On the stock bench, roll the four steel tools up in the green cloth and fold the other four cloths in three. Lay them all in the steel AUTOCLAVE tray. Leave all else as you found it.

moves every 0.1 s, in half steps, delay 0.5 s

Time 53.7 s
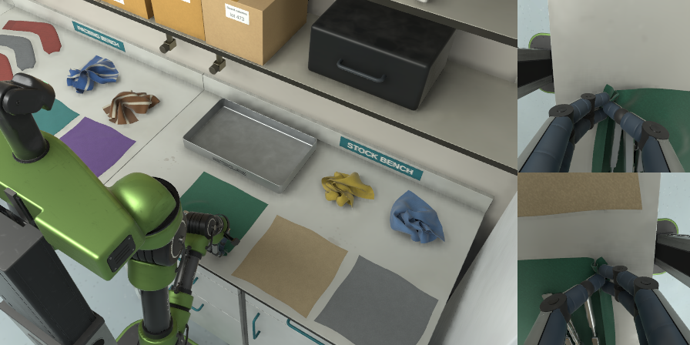C550 R466860465500600499447499415000t500493645i512503647m488503647e437819368 L420860494499600498553502584000t500508645i512499646m488499647e333822448

hold
hold
hold
hold
hold
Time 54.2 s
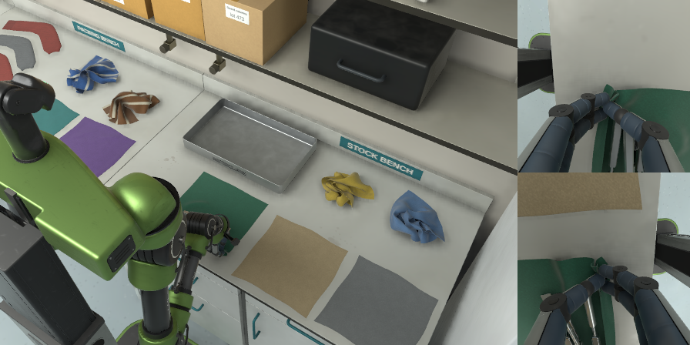C550 R466860465500600499447499415000t500493645i512503647m488503647e437819368 L420860494499600498553502584000t500508645i512499646m488499647e333822448

hold
hold
hold
hold
hold
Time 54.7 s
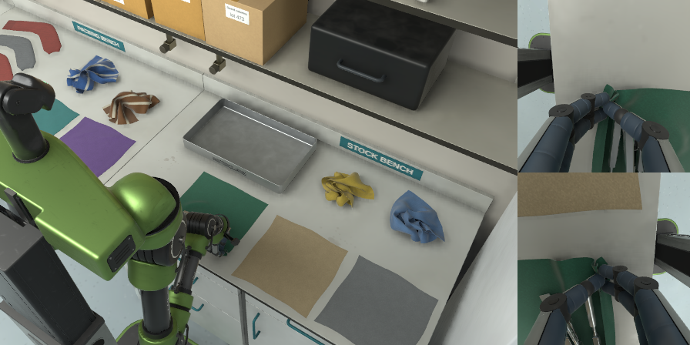C550 R466860465500600499447499415000t500493645i512503647m488503647e437819368 L420860494499600498553502584000t500508645i512499646m488499647e333822448

hold
hold
hold
hold
hold
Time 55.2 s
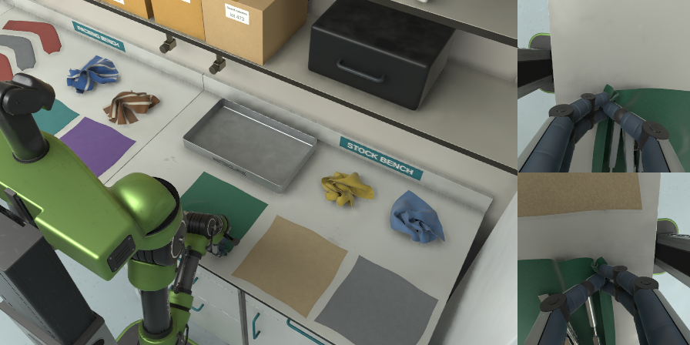C550 R466860465500600499447499415000t500493645i512503647m488503647e437819368 L420860494499600498553502584000t500508645i512499646m488499647e333822448

hold
hold
hold
hold
hold
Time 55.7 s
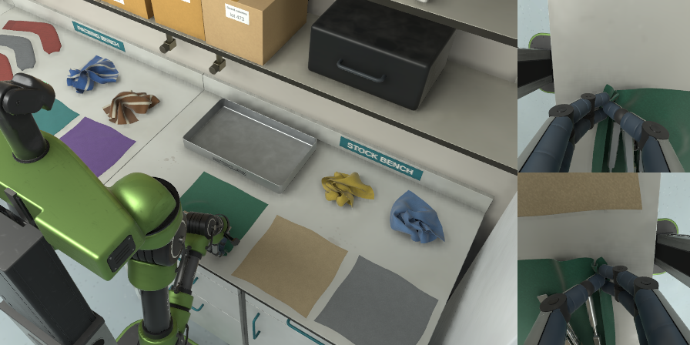C550 R466860465500600499447499415000t500493645i512503647m488503647e437819368 L420860494499600498553502584000t500508645i512499646m488499647e333822448

hold
hold
hold
hold
hold
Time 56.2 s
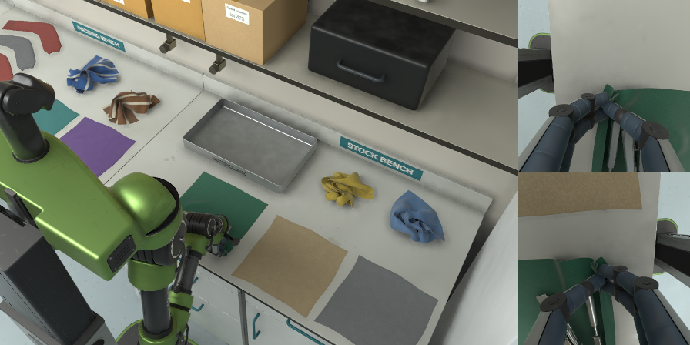C550 R466860465500600499447499415000t500493645i512503647m488503647e437819368 L420860494499600498553502584000t500508645i512499646m488499647e333822448

hold
hold
hold
hold
hold
hold
